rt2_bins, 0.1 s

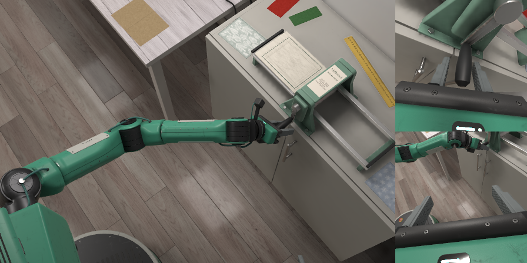R 631 -219 1071, 22 81 -54, 97 -25 1, 110. L 897 177 823, 82 -5 -56, 22 -89 41, 42. Camera 483 -273 2151, 10 39 -92, 92 -40 -7

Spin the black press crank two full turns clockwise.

0 128 128 128 128 128 128 0 129 128 127 128 128 128 157
